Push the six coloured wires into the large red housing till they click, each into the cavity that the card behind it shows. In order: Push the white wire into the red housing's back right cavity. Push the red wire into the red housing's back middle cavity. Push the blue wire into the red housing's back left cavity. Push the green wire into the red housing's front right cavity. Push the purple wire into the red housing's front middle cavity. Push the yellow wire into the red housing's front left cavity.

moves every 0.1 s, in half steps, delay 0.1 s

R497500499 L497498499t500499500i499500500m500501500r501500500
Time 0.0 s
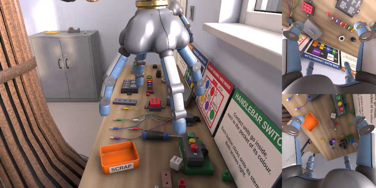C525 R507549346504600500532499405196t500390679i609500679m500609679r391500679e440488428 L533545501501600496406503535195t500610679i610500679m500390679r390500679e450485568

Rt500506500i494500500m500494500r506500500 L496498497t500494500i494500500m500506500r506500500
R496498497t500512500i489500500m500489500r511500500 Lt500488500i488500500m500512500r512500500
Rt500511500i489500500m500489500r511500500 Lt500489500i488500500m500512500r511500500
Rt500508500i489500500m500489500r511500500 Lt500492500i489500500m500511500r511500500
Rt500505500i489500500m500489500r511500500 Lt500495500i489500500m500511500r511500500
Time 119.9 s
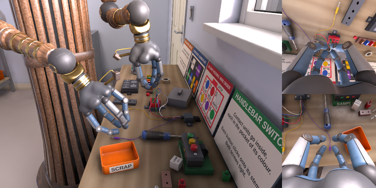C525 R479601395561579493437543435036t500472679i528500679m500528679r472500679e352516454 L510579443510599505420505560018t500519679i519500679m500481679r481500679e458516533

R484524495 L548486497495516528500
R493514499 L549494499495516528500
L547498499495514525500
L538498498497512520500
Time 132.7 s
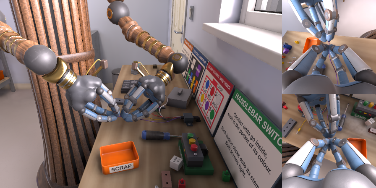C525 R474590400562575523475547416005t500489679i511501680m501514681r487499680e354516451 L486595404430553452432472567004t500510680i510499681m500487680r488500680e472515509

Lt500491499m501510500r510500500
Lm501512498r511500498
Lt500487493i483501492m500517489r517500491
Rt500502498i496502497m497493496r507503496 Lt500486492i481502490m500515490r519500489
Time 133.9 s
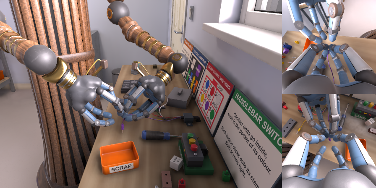C525 R474590400563575523475547416040t500470679i530501679m499529679r471501679e354516451 L486595404430553452432472567005t500512679i514500679m500488678r486500679e472515509

R496498500t500501500m501499500r501500500
R490498499
R479496495t500501500i499500500 L496498500
R467494490 L491498500
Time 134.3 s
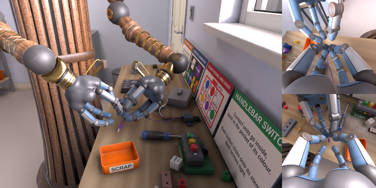C525 R473590399562575523475547415038t500471679i529501679m500529679r471501679e353516452 L486595404430553452432472567005t500512679i514500679m500487679r486500679e472515509

R456492485t500501500i499499500r501499500 L487498498
R448490483 L481498494
R444490480 L476500493
R444492480 L472500490
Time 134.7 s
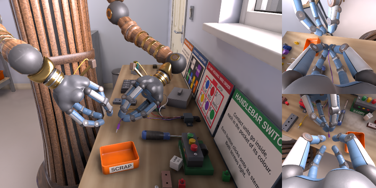C525 R463588396563575523475547415037t500472679i528500679m500528679r472500679e347515453 L483595403430553452432472568005t500512679i514500679m500487679r486500679e470515510

R453494484 L470498491r502500500
R464496488e485496497 L471498493
R476498493 L476500493m500501500
R487498498 L481500494
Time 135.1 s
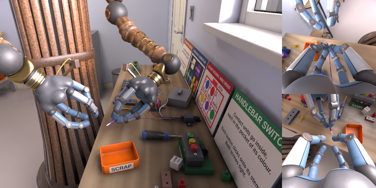C525 R453587392563575523475547415037t500472679i528500679m500528679r472500679e343514454 L477595401430554452432472568005t500512679i514500679m500487679r487500680e469515511

L485500497
L490498499r502501499
L496498500
L499498503r503501498
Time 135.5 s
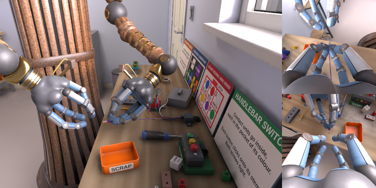C525 R452587392563575523475547415037t500472679i528500679m500528679r472500679e343514454 L475595400431554452432472567006t500512679i514500679m499487679r486499680e469515512

L507496505m502502499
L515494508r504501498
L521494509m501502499
L518494508
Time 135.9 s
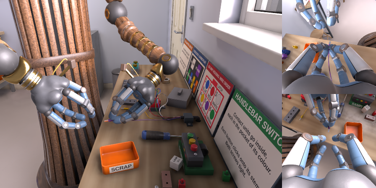C525 R452587392563574523475547416037t500472679i528500679m500528679r472500679e342514454 L477595401430554452432472567006t500513679i514500679m501487679r487500679e469515511

L510496506
Lm500502499
hold
Lm499503499
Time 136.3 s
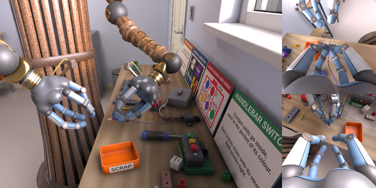C525 R452587392563575523475547416037t500472679i528500679m500528679r472500679e343514454 L479594402430553452432472567005t500513679i514500679m501487679r487501679e470515511

L503494505500500496500r504500498
L510486515501502486500
L517478527504502473500r504499498
L518476538504502469500
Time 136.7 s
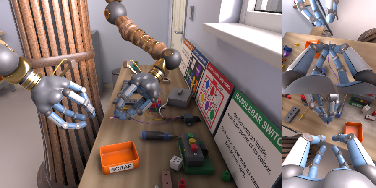C525 R452587392563574523475547416037t500472679i528500679m500528679r472500679e343514454 L482592405437562453430479568005t500513680i514500679m501488679r487501679e467516517

L515480544505504468500
L513482545504504466500
L513484545504504466500
L513488545504504466500m499502499
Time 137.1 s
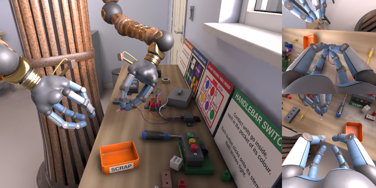C525 R452587392563574523475547416037t500472679i528500679m500528679r472500679e343514454 L486588415454578457428495569005t500513680i514500679m501488679r487501679e460516530

L513488545504502466500m498502499
L511488546504502466500m498502498
R504498498 L509488547505504468500
R517498489499496498500 L509490547505504468500
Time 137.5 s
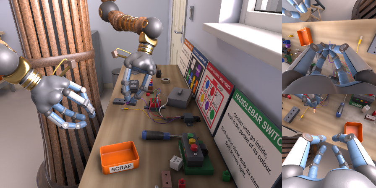C525 R453587391563574523475547416037t500472679i528500679m500528679r472500679e343515454 L490586425475589461431512571005t500513680i514500679m500487679r487500679e455514542

R535498488501494497500 L512492548504504466500r505499498e487488559
R556502504502492499500 L512494548504502466500e489486560
R574504519500490500500 L512494548504502466500m498503499
R583506532500488500500 L512494548504504466500
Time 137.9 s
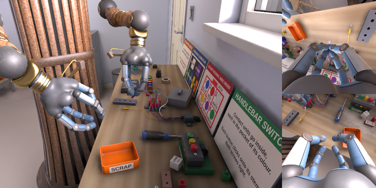C525 R464588391562573528481548415037t500472679i528500679m500528679r472500679e355516450 L494585436498593464437527573006t500513680i514500679m500487679r488500679e452511555

R585506540499488498500 L512496548504504466500r504499497
R585508543499488498500 L514496547504502466500
R583508544501488497500 L517498545504502466500r504498497
R580508543501488497500 L521502543504504466500
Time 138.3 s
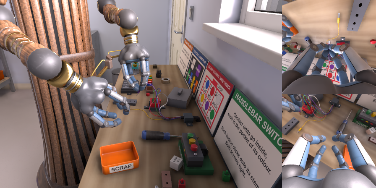C525 R484590401560572534491549413037t500472679i528500679m500528679r472500679e369516447 L498584446522592467448539576005t500513680i514500679m500488679r487500679e449507567

R575508542501488497500 L524506540503504464500
R567508539499490498500 L527512533503502464500
R557506535500492500500 L529518525505502468500
R546504530502494499500 L530524513505502475500
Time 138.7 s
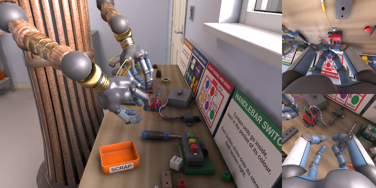C525 R500592410558571540498550413037t500472679i528500679m500528679r472500679e381514446 L506587453544584469462549579005t500513680i514500679m500488679r487500679e446504572

R536504524499494498500 L527528504502500483500
R527504520499496498500 L519528497500500491500m499503499
R517504516 L512520496r505498498
R507500508500498500500
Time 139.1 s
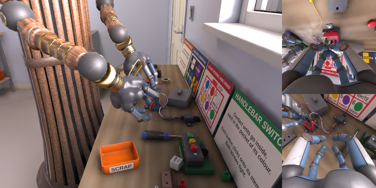C525 R507593414557571542501550413037t500472679i528500679m500528679r472500679e387513445 L511592453551580469467551579005t500513680i514500679m499488679r487500679e446505570

R499498503
L498500501m500503498
Lr505498497
hold
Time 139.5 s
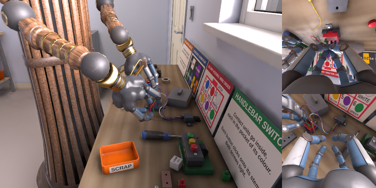C525 R507593414557571542502550413037t500472679i528500679m500528679r472500679e387513445 L511593453551580469466551579005t500513680i514500679m500488679r488500679e446505570

hold
hold
R496498500
hold
hold
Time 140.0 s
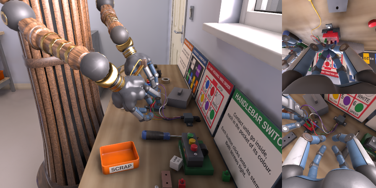C525 R507593414557571542502550413037t500472679i528500679m500528679r472500679e387513445 L511593453551581469466551579005t500513680i514500679m500488679r488500679e446505570

hold
L496506500504506498500
L494512501504512495500
L496508500503508496500
L496502502
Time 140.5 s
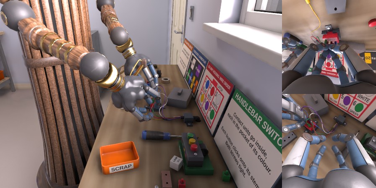C525 R507593414557571542502550413037t500472679i528500679m500528679r472500679e387513445 L511594453551580468472550582005t500513680i514500679m500488679r488500679e447505570

Lm499503499
hold
L497500499
Lr504497498
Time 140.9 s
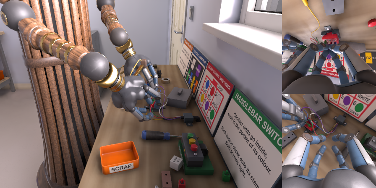C525 R507593414557571542502550413037t500472679i528500679m500528679r472500679e387513445 L511594453551580468472550582005t500513680i514500679m500488679r488500679e447505570

hold
L499500498
hold
hold
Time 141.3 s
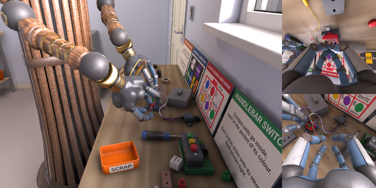C525 R507593414557571542502550413037t500472679i528500679m500528679r472500679e387513445 L511595453551580468472550582005t500513680i514500679m500488679r488500679e447505570

hold
L498500501
L498502501m500503498r505498497
L498504501
L498506501
L496508502m500503499
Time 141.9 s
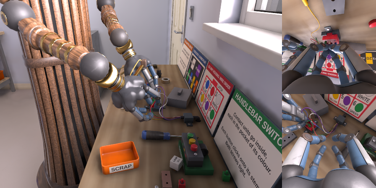C525 R507593414557571542502550413037t500472679i528500679m500528679r472500679e387513445 L511595453551580468472550582005t500513680i514500679m500488679r488500679e447505570

L496508502
hold
L498502501
L498502501
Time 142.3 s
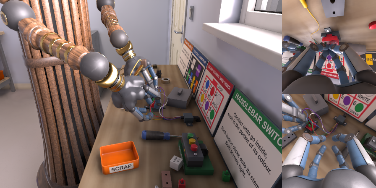C525 R506593414557571542502550413037t500472679i528500679m500528679r472500679e387513445 L511597453551580468472550582005t500513680i514500679m500488679r488500679e447505569

hold
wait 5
L498500501502502499500t500498499r504498498
L498500501508512502500t500494500i494500500m500501500r501499500
L501500502514524506500r500499500
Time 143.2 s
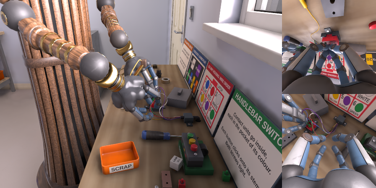C525 R506593414557571542502550413037t500472679i528500679m500528679r472500679e387513445 L511597453550580468474549583005t500512679i514500679m500488679r488500679e448505570

L501498502517530507500t500499499i493500499m501500500r501500500
L501498502517530507500t500496498i493501500m501503499r503501499
L500498500517528507500t500491496i490501494m501510495r511500495
L500498500514526506500t500491496e539502497
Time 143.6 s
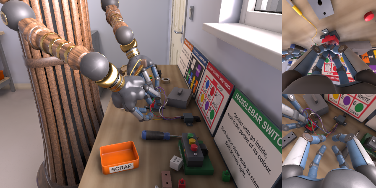C525 R507593414557571542502550413037t500472679i528500679m500528679r472500679e387513445 L511596453540586469491537592003t500509680i510499682m498487680r486500680e456505571

L498504501509518504500t500492496i491501493m502510495
L496508502
L496512502
L496516502
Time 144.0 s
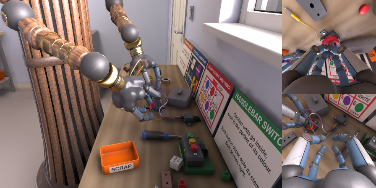C525 R507593414557571542502550413037t500472679i528500679m500528679r472500679e387513445 L511597453534589470500532595001t500507679i510497680m498487680r488500680e460505571

L496520502
L498524501
L498526501
L498526501
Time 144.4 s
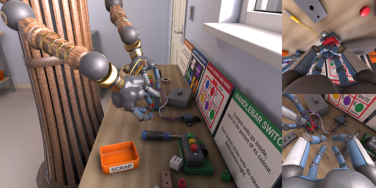C525 R506593414557571542502550413037t500472679i528500679m500528679r472500679e387513445 L511599453535589469500533594000t500508680i510497680m498488679r488500679e459506570

hold
hold
L498520501
L498514501t500497497i495503496m502505497r505499496
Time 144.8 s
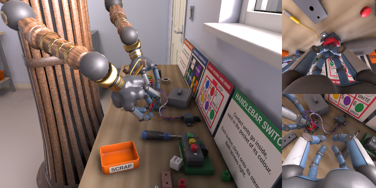C525 R506593414557571542502550413037t500472679i528500679m500528679r472500679e387513445 L510599453535588469500533594000t500508680i510497680m498488679r488500679e459506571

L496506505t500506500i503503498m502499499r499500498
L492500507t500509500i508503499m502494500r494499500
R498498501 L489496508t500509500i508503500m503493500r494499500
R496498505500502500500 L484490513m504494501r495499500
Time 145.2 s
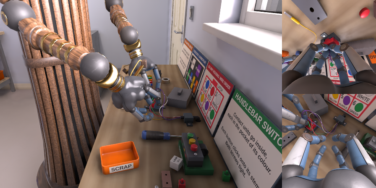C525 R507593414557571542502550413037t500472679i528500679m500528679r472500679e387513445 L510599454534589470500532595012t500516679i516500678m497484678r483500679e459505571

R484498517498510501500 L481486515m504495501
R472498533499518503500 L479482516i501500500m503497501r499500500
R462500548497526504500 L480468513502496504500m503499500r501500500
R456502558497532504500 L485458510504492507500m500501500
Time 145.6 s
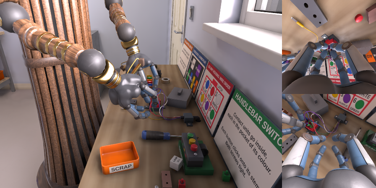C525 R502594420559573534489549413037t500472679i528500679m500528679r472500679e374515449 L506594457533590471498532595019t500519679i519500679m501479679r480500679e458503575

R455502560498534505500 L496454500505486513500m499502500
R457504559498534505500 L503456494509478520500
R460508560498534505500e412496502 L510458485511474524500
R458512561498534505500 L516462480511476524500
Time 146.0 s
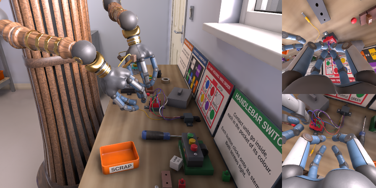C525 R493595433562577516464546419037t500472679i528500679m500528679r472500679e352516451 L506584457524595480480525595018t500519679i519500679m501481679r481500679e456506569

R457514559497534504500 L524468478511476524500
R460518556499532503500 L530474475511474524500
R467524549501520502500 L533480473511474524500
R474530537 L535486472510476522500
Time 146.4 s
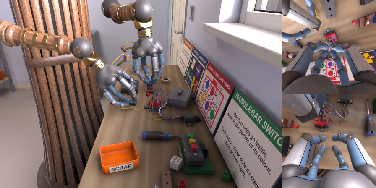C525 R485599445562579501446544428037t500472679i528500679m500528679r472500679e342514454 L512579452509599491459512590017t500519679i519500679m501481679r481500679e458513551

R484530520 L536490469510476522500
R490528510 L537492471511476524500
R496514505 L538496473511476524500
L534498475510476522500
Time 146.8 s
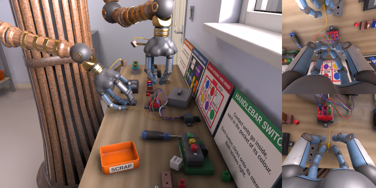C525 R482605448562579501446544428037t500472679i528500679m500528679r472500679e341514455 L520578445492600499442496581017t500519679i519500679m501481679r481500679e463516529

L529498478508478519500
L523500483505484513500
L511500492504492507500
L502498499501498502500
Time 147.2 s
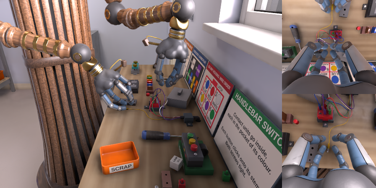C525 R482605448562579502446544428037t500472679i528500679m500528679r472500679e341514455 L524578441480598502433485573017t500519679i519500679m501481679r481500679e468516517

hold
R498500501
hold
hold
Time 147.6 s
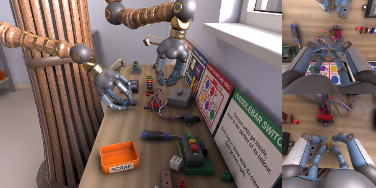C525 R482605448562579502446544428037t500472679i528500679m500528679r472500679e341514455 L524578442481598501433486573017t500519679i519500679m501481679r481500679e468516517

hold
R499500503 L499498503
L499498503
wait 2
R496502502498500501500t500504500i495500500m500495500r506500500 Lt500505500i505500500m499495500r495500500
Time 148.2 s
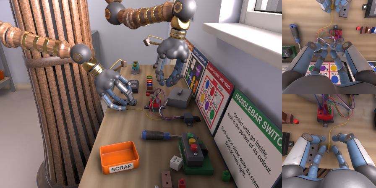C525 R483605448562579502446544428037t500472679i528500679m500528679r472500679e341514455 L525578442481598501433486573017t500519679i519500679m501481679r481500679e468516517

R495504503 Lt500511500i511500500m499489500r489500500
R495508503t500504501i494500500m500494500r506500500 Lt500515499i516500500m500484499r484500500
R496514502t500504500i494500499m500494499r506500499 Lt500512500m500487500
R498514501t500505500i494500500m500494500r506500500
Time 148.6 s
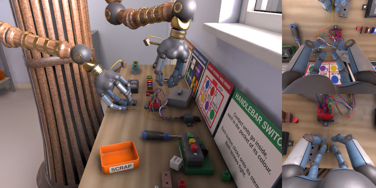C525 R482606448561579501446543428027t500476679i523500679m500523679r478500679e341514455 L525578442481598501433486573042t500531679i530500678m500470678r470500678e468516517

R498512501t500506500i495500500m500495500r506500500
R498508501t500505500i495500500m500495500r506500500
R498504501t500505500i494500500m500494500r506500500 Lr499500500
R498504501t500505500i494500500m500495500r506500500
